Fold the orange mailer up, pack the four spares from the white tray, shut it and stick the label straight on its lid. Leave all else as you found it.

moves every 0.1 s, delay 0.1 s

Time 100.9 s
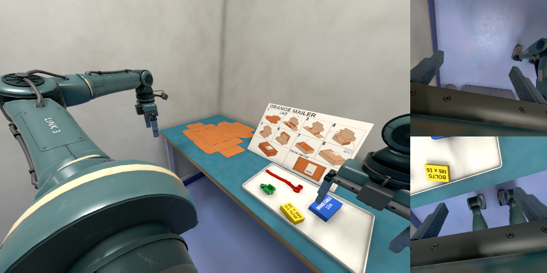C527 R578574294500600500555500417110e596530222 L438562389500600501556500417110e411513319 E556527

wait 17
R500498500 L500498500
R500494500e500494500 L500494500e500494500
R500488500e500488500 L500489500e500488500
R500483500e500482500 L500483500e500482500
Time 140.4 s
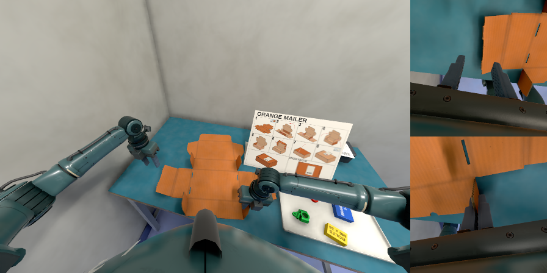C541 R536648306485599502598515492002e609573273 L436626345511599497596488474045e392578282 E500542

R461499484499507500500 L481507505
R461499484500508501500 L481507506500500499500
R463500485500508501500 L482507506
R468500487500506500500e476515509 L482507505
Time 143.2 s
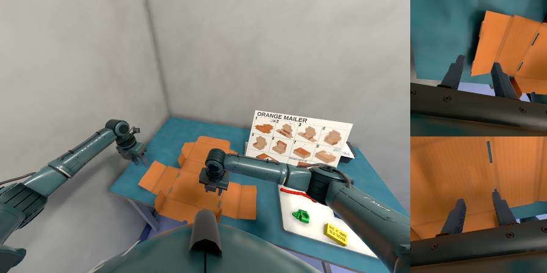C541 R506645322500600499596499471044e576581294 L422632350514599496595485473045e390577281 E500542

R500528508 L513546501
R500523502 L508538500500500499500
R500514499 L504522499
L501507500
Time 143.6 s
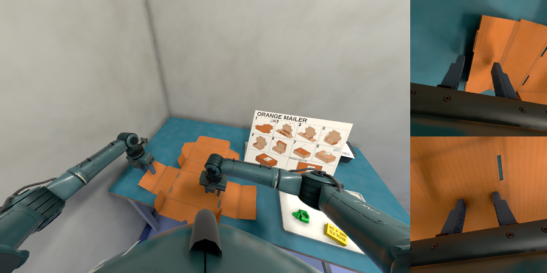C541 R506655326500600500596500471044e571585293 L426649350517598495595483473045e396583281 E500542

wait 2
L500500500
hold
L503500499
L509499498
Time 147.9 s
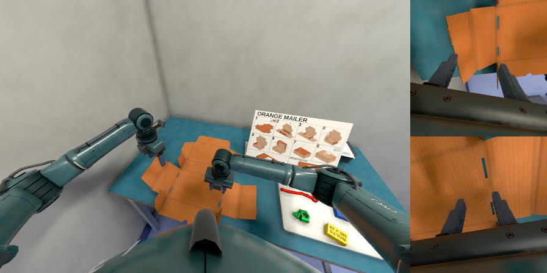C541 R513645324498600501596502471044e581580292 L445617344501600500578499438072e396574288 E500542

R534490490501500504500 L524509493500532500500
R534491490500500504500 L524509493500532500500
R535490490500500504500 L524510492500532500500
R534491491501500504500e534484478 L524512493500531500500e510499507
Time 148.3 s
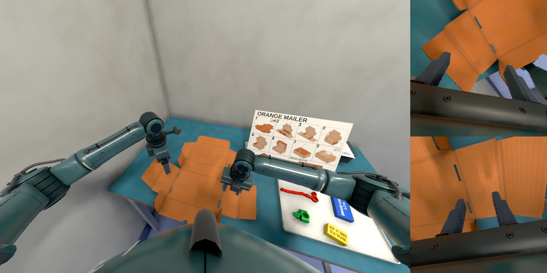C541 R525641320493600503595508471044e597577284 L453619341500600500547500412090e399575290 E500542

R534493491501500504500e533482476 L523518493500532500500
R535498490501500503500 L521526494500531500500
R534504490501500503500 L514541495500526500500
R531510491501500503500 L508553497500521500500
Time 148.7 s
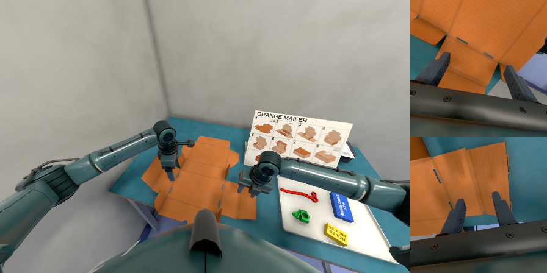C541 R541638315486599504595514471044e611571274 L463627338500600500497500400090e404576293 E500542

R518517495 L503555498500515500500
R506522499500500501500 L502549499500510500500
R498524500 L500538500500505500500
R496522501 L500526500
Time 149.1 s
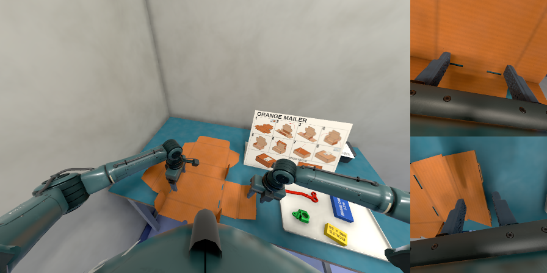C541 R549643313483598505594517472044e616569267 L466646337500600500475500403090e408583290 E500542

R497514500 L499513500
L500507500
hold
hold
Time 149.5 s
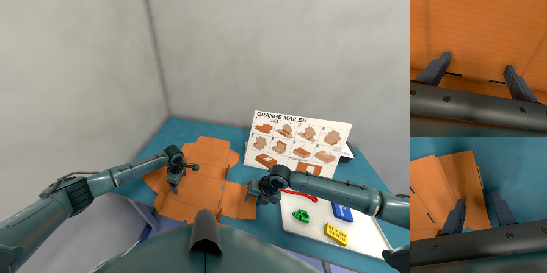C541 R548650313483598505594518472044e614572267 L466654338500600500472500404090e410584290 E500542

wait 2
R500500502
hold
R500501502
hold
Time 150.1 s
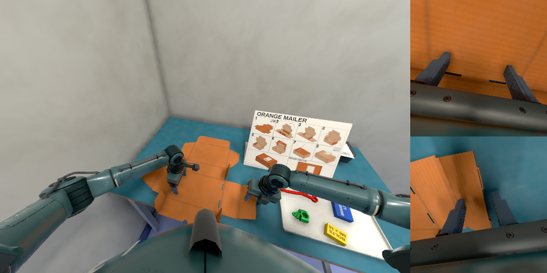C541 R548650314483598505594518472044e614572268 L466654338500600500472500404090e410584290 E500542

hold
R494499503
R489497505
R485491506500499502500
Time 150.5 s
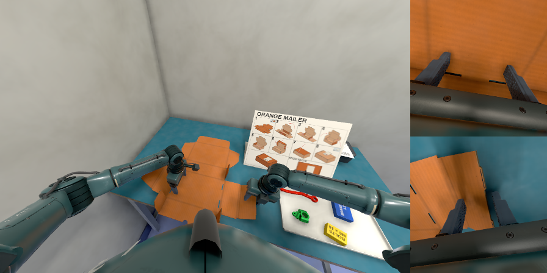C541 R547650314483598505594518472044e613573268 L466654338500600500472500404090e410584290 E500542

R485486505501499504500
R483482506502500506500
R483483505502500507500
R483482505502500506500
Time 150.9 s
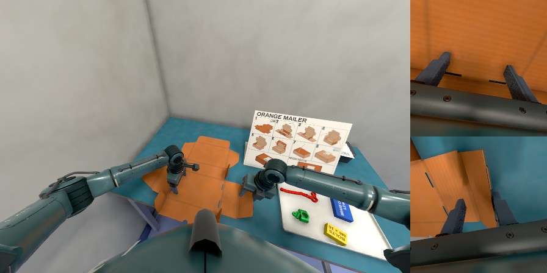C541 R541644316478597507593523472045e612573270 L466654338500600500472500404090e410584290 E500542

R484482505501500505500
R481480506501500506500e498496507
R479478507501500506500e497496509
R475477508501500502500e489499517
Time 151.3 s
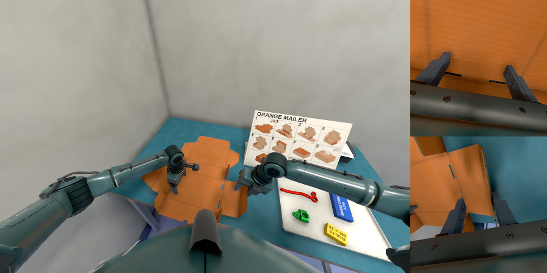C541 R534636318470595509591531473045e612572272 L466654338500600500472500404090e410584290 E500542

R471476509499500497500
R466476511498500493500
R462478512498500492500
R456488514499500496500
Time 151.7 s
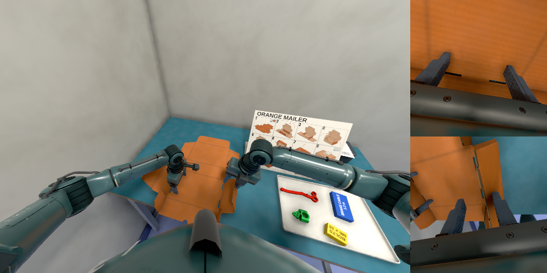C541 R521625322475596507593526473045e604572282 L466654338500600500472500404090e410584290 E500542

R454498514500500501500
R468503510
R491502503
R523499495499500496500
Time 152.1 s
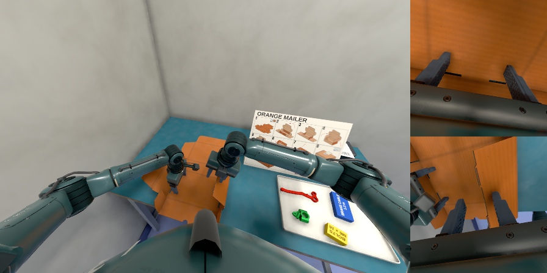C541 R506624326476597507593525473045e589574293 L466654338500600500472500404090e410584290 E500542

R547498488498500492500e530486488
R558499485497500490500
R555500485497500490500
R533500491498500494500
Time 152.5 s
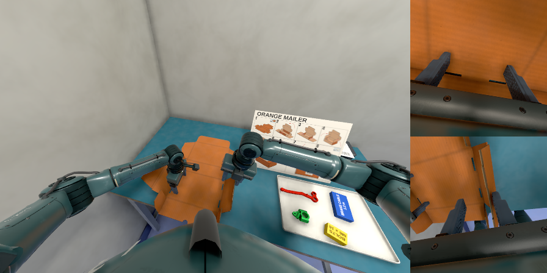C541 R525623321486599504595514472045e598570288 L466654338500600500472500404090e410584290 E500542

R513501497
hold
R500501501
R499499500500498499540
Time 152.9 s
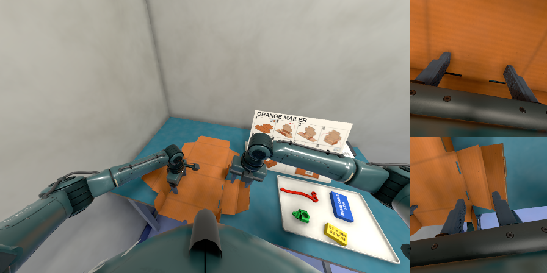C541 R530623319490599503595511472044e603568285 L466654338500600500472500404090e410584290 E500542

R498492495501488495540
R496485489502477492540
R491484487503471491540
R485489486503470491540
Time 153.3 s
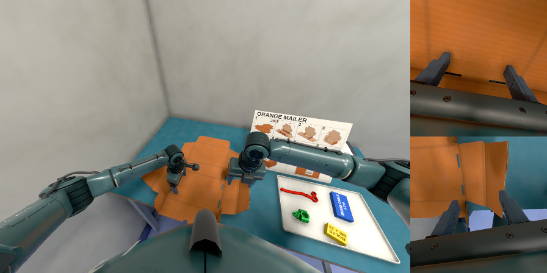C541 R529618316497600504600504493070e602566287 L466654338500600500472500404090e410584290 E500542

R474497486503469492536
R466503487503469493500
R462507487503469495500
R461507487503469495500e461500520
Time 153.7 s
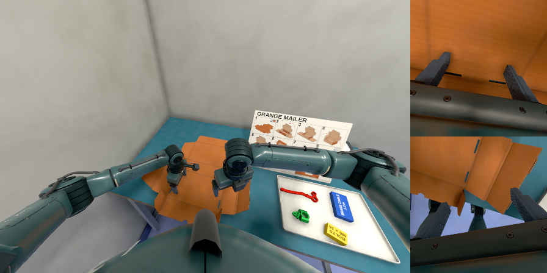C541 R518617310505599509593492537106e591566295 L466654338500600500472500404090e410584290 E500542

R461507487503469495500
R461508487503469495500
R462513487503469495500
R464520488504470494500
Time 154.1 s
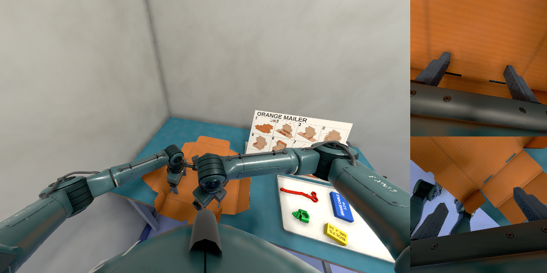C541 R502621305507598516566483573110e574566303 L466654338500600500472500404090e410584290 E500542

R470535490506474493500
R478548492508478494500
R487552497507484495500
R493549502506490496500e483515493
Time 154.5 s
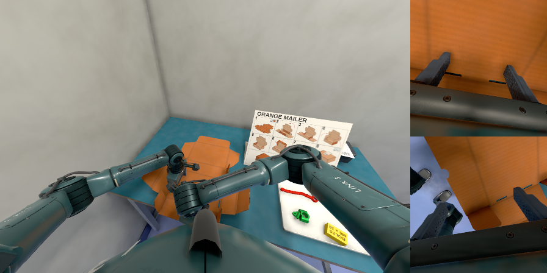C541 R490637301509596528534471589110e558571304 L466654338500600500472500404090e410584290 E500542

R499540507504495498500
R502531510
R503517508
R501506504
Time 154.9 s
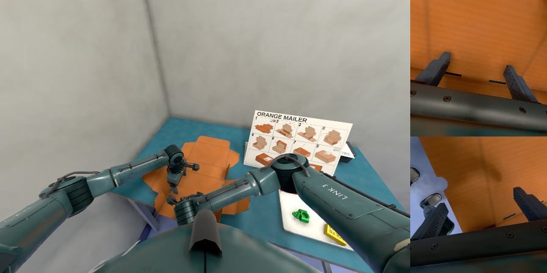C541 R490652304510594533527465590110e553576301 L466654338500600500472500404090e410584290 E500542

R500501501
hold
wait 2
R499500507
R498500512
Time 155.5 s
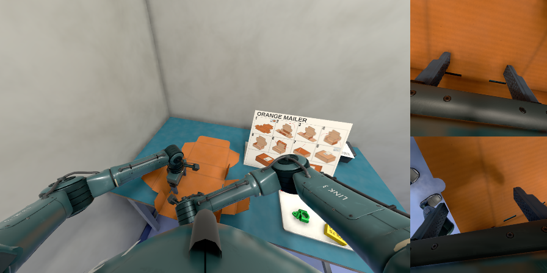C541 R490652304510594533527466590110e554577301 L466654338500600500472500404090e410584290 E500542

R499497511498500500500
R500493508497500501500
R500489509497501502500
R501486509496501502500
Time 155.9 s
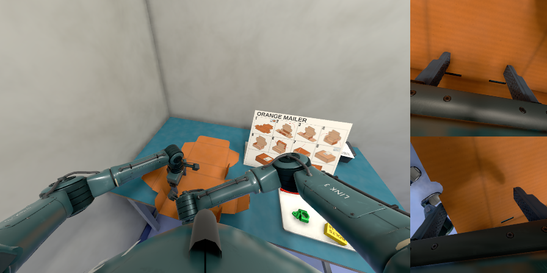C541 R490651306509595530526469591110e555575302 L466654338500600500472500404090e410584290 E500542

R502483512494501502500
R502482514493500502500
R503483518493501503500
R504484521492501503500
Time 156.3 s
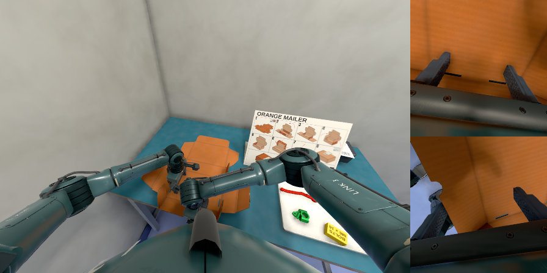C541 R491645309507598520527479594110e559572303 L466654338500600500472500404090e410584290 E500542

R505488524492501503500
R506491526492501503500e509489504
R506495527493501503500
R506500525494501502500
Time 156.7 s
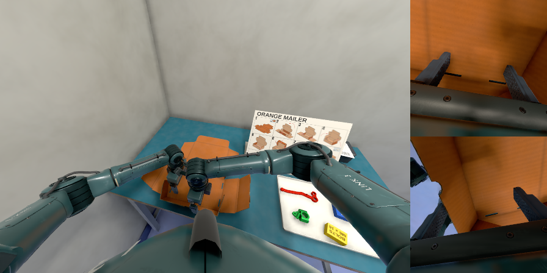C541 R493640316502600507527493596110e564568305 L466654338500600500472500404090e410584290 E500542

R505511519496501501500
R504521512498501500500
R502530505497501501500
R500534501495501501500
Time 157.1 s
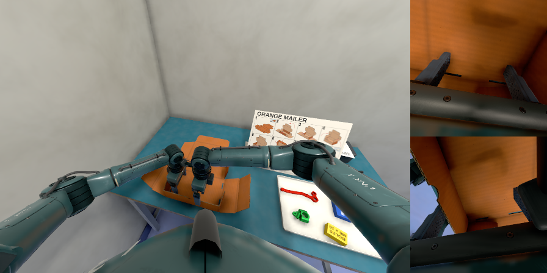C541 R494643323500600499528501596110e564568304 L466654338500600500472500404090e410584290 E500542

R500530499495501501500
R500523499496500501500
R501513500
hold
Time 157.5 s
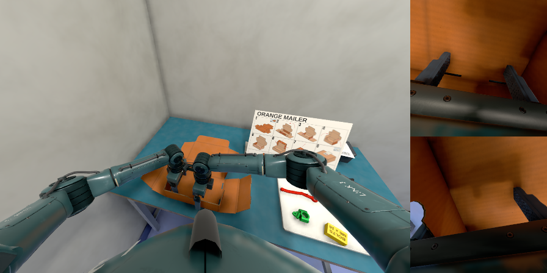C541 R494653322498600492528508596110e562574302 L466654338500600500472500404090e410584290 E500542

hold
hold
L504497512503499499520
L508489528505498498500
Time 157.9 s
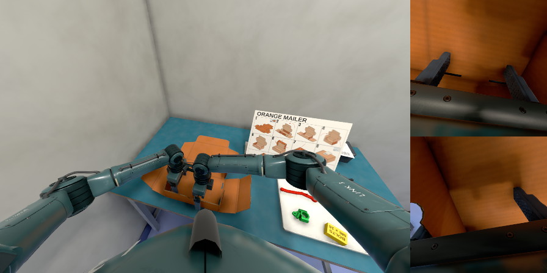C541 R494653322498600494528507596110e561574302 L466654339500600500472500404090e410584291 E500542

L511488544
L511495549502499500500
L512501550
L510502547
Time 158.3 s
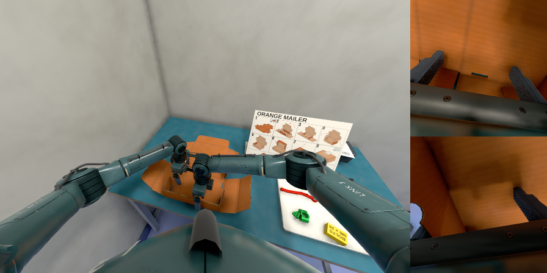C541 R494653322498600494528506596110e562574302 L470650353501600505474505404110e419581296 E500542

L493501535
L473501521501500500480
L471501510
L486501503
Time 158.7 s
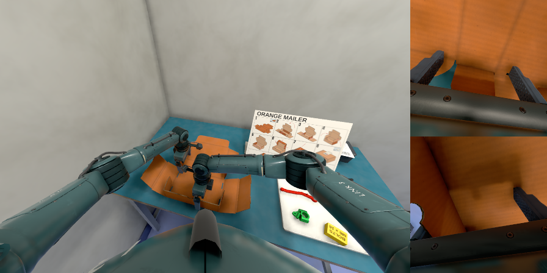C541 R494653322498600494528506596110e561574302 L467651367501600505474505404107e430577301 E500542

L498495496
L498487491
L496483489e478496498
L497483490
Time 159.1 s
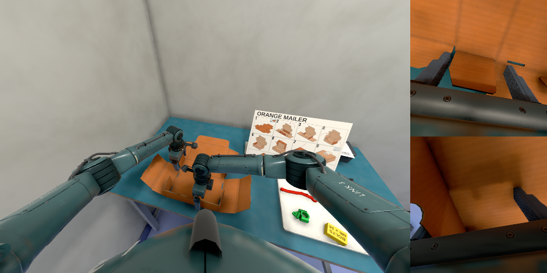C541 R494653322498600494528506596110e561574302 L463648366501600506474506404090e424577300 E500542

L497485488
L496487485498500500500
L495489481
L495491478
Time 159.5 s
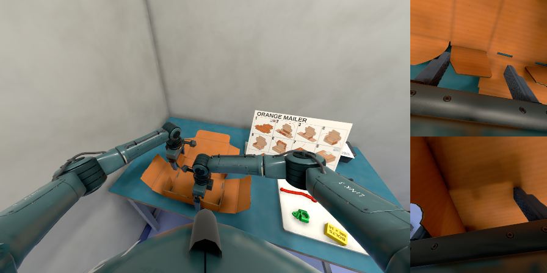C541 R494654322498600494528506596110e561574302 L462641362502600507474508404091e416576299 E500542

L494493475495500501500
L494495474492500502500
L494498474
L495502475495500501500
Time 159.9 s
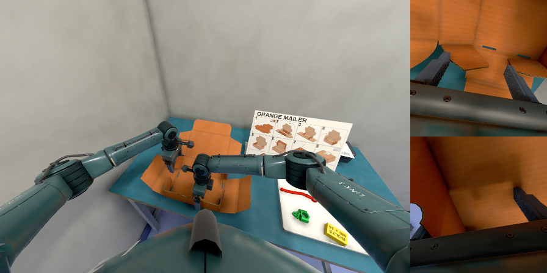C541 R494654322498600494528506596110e561574302 L461636355502600506474506404091e409575297 E500542

L495506475
L495509477
L496511479
L496513482496500501490
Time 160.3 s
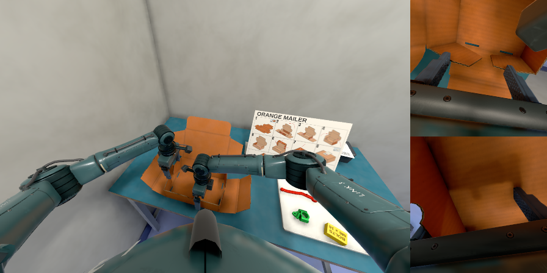C541 R494654322498600494528506596110e561574302 L459634345501600503474503404090e403576293 E500542

L498514487
L500513494
L502511498
L503511498497500500492
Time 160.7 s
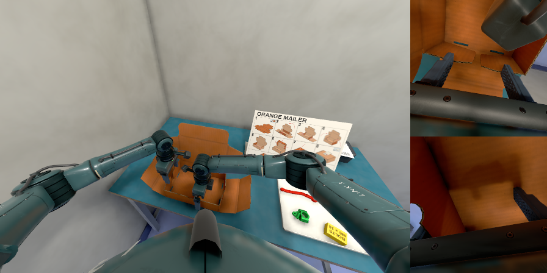C541 R494654322498600494528506596110e561574302 L458637341500600502474502403080e401578291 E500542

hold
L502509498
hold
hold
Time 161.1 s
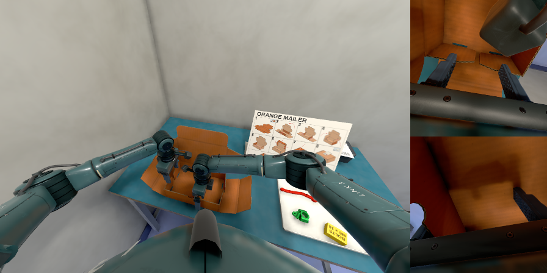C541 R494654323498600494528506596109e561574302 L459637340500600501474501403071e402578291 E500542

hold
R502502504502499499500
R502497506506499498500
R500492501505499499500
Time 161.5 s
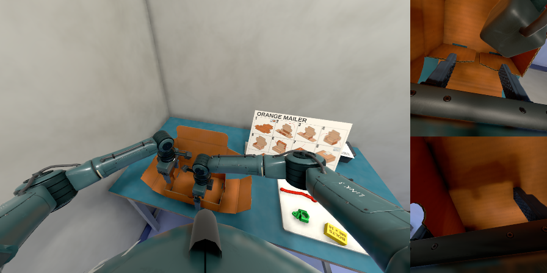C541 R494654322499600496528504596110e561574302 L459637340500600501474501403071e402578291 E500542

R497486490
R498468491e507483507 L500509499499500500500
R501449497499501500460
R508440500499505500460
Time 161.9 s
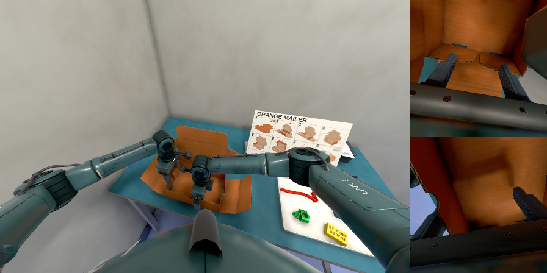C541 R494647320500600500527500596110e563570303 L459637340500600501474501403071e402578291 E500542

R516447498499512499460
R528464497500521499468
R538480496500528500500
R543491496499531500500e540494488
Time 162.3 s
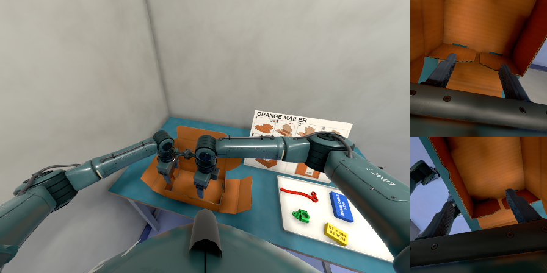C541 R500625320500600501543499590082e573561305 L459637340500600501474501403071e402578291 E500542

R544494496499532500500
R544497496499532500500
R546499495499532500500
R549501496500532499500
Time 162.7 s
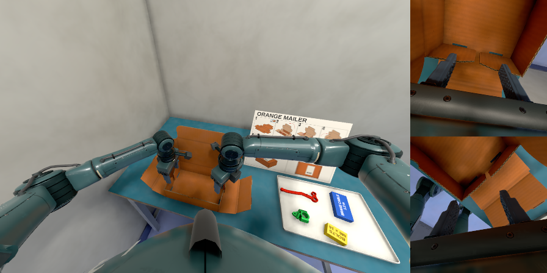C541 R518622317499600500578500562068e590559298 L459637340500600501474501403071e402578291 E500542

R550502497500532499500
R550503497499532500500
R551502497499532500500e536491466
R550503496500531499500e533490465
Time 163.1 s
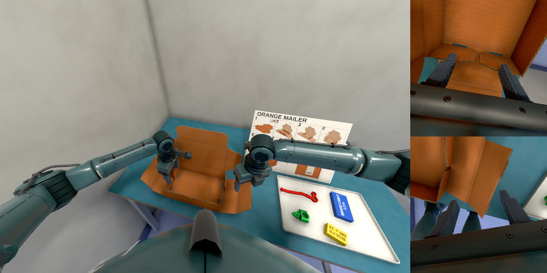C541 R539622315500600500598500520068e607558286 L459637340500600501474501403071e402578291 E500542

R547506497500530499500e528491466
R534524498500523500500e516500476
R518539500500515500500
R507532500499507500500
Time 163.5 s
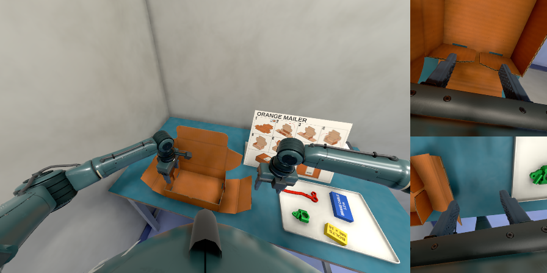C541 R557626313500600501598500479068e618555273 L459637340500600501474501403071e402578291 E500542

hold
hold
R499500501
R498501502
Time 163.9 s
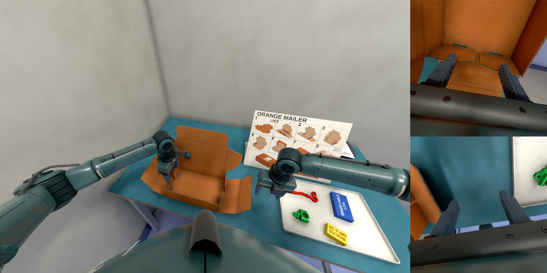C541 R559634313500600500596500473068e618558272 L459637340500600501474501403071e402578291 E500542

R491500503
R481497505500500501500
R464484510502500505500
R451472514503500510500
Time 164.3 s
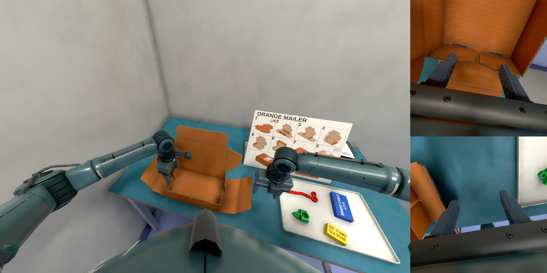C541 R555633314499600500596501473068e616559274 L459637340500600501474501403071e402578291 E500542

R448473515503500511500
R453484513502500509500
R457495512502500508500e480507519
R459502511502500509500e481508516
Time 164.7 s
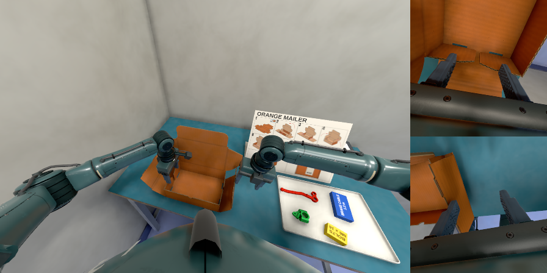C541 R536624320486599504595514473068e609561283 L459637340500600501474501403071e402578291 E500542

R459515511503500514500e486516506
R462526511505500518500e491523496
R472530508504500516500e495522492
R482528505503500511500
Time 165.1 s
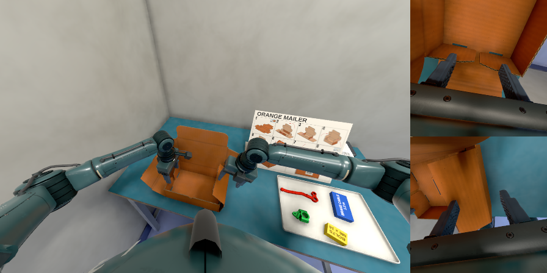C541 R519629324468594509591533474068e602567286 L459637340500600501474501403071e402578291 E500542

R491526503501500504500
R495524502501500498491
R494517504506503489500
R493510507513506482492
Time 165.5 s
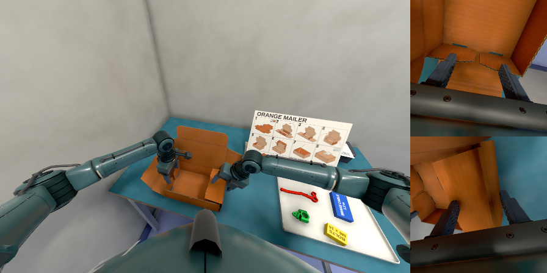C541 R514639326461591512588541475063e599573285 L459637340500600501474501403071e402578291 E500542

R495510509517508478500
R501515508518507478490
R505518507519505480500
R505517507517503484490
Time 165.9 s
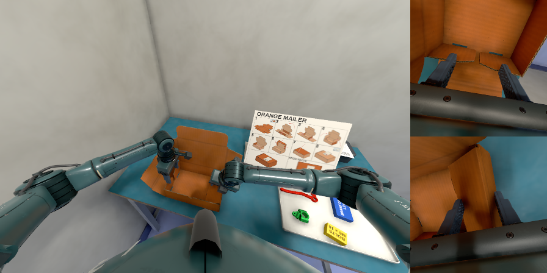C541 R513644328491594534594519473047e589578290 L459637340500600501474501403071e402578291 E500542

R507515504510502488487e484508503
R506511502503500492490
R505507501500500495490
R506505500499500497490
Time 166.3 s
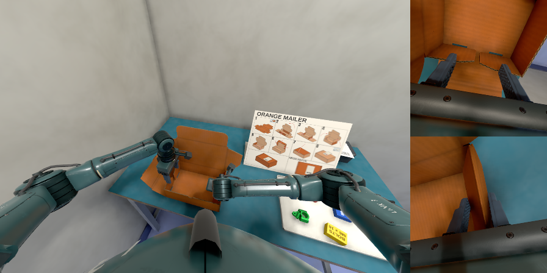C541 R515648329509587548596505473030e582581292 L459637340500600501474501403071e402578291 E500542

R506504500499500498490
R506503500499500498490
R505501500499500499490
R504500501499500499492
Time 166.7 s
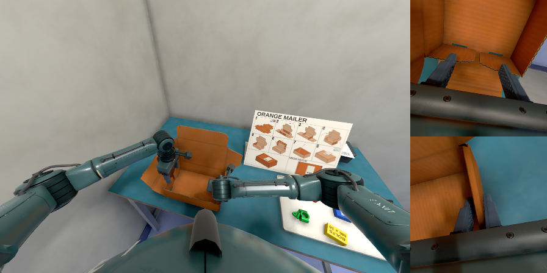C541 R517648328513587548596501473016e581581292 L459637340500600501474501403071e402578291 E500542

R503498501499500500494
R503497501499500500494
R502497501500500500495
R502498501500500500495
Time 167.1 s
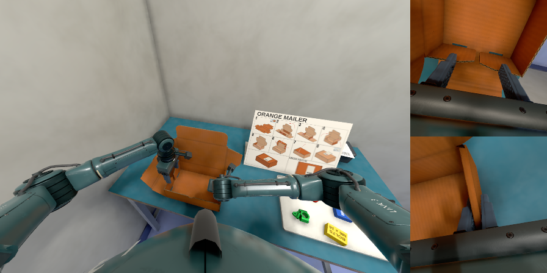C541 R518648328513587547596500473009e582581292 L459637340500600501474501403071e402578291 E500542

R502499501500500500495
hold
hold
R501507501500501502508
